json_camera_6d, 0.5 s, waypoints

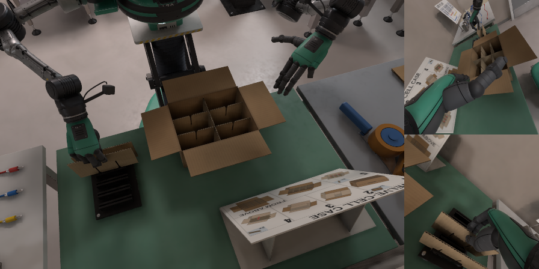R -294 67 770, 2 56 83, 31 78 -54, 0, tips 15 41 124, 24 54 125, 6 54 126, -10 40 61, -21 39 56. L 276 -178 801, 0 51 86, 74 -58 34, 66, tips 115 -41 51, 23 -120 117, 4 -123 122, -14 -121 116, -17 -40 55. Base. Camera 812, -1 -52 -85
{"right": {"position": [-0.294, 0.067, 0.770], "rotation": [0.949, -0.270, 0.161, 0.314, 0.784, -0.535], "gripper": 0.000, "thumb": [0.015, 0.041, 0.124], "index": [0.024, 0.054, 0.125], "middle": [0.006, 0.054, 0.126], "ring": [-0.010, 0.040, 0.061], "little": [-0.021, 0.039, 0.056]}, "left": {"position": [0.276, -0.178, 0.801], "rotation": [-0.676, -0.631, 0.381, 0.737, -0.581, 0.344], "gripper": 0.066, "thumb": [0.115, -0.041, 0.051], "index": [0.023, -0.120, 0.117], "middle": [0.004, -0.123, 0.122], "ring": [-0.014, -0.121, 0.116], "little": [-0.017, -0.040, 0.055]}, "base": [0.000, 0.000, 0.000]}

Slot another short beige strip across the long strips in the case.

{"right": {"position": [-0.275, 0.010, 0.691], "rotation": [0.933, -0.309, 0.185, 0.360, 0.769, -0.529], "gripper": 0.000, "thumb": [0.016, 0.053, 0.120], "index": [0.023, 0.049, 0.123], "middle": [0.005, 0.047, 0.123], "ring": [-0.010, 0.041, 0.057], "little": [-0.021, 0.041, 0.053]}, "left": {"position": [0.276, -0.178, 0.801], "rotation": [-0.676, -0.631, 0.381, 0.737, -0.581, 0.345], "gripper": 0.066, "thumb": [0.115, -0.041, 0.051], "index": [0.022, -0.120, 0.117], "middle": [0.004, -0.124, 0.122], "ring": [-0.014, -0.121, 0.116], "little": [-0.017, -0.039, 0.055]}, "base": [0.000, 0.000, 0.000]}
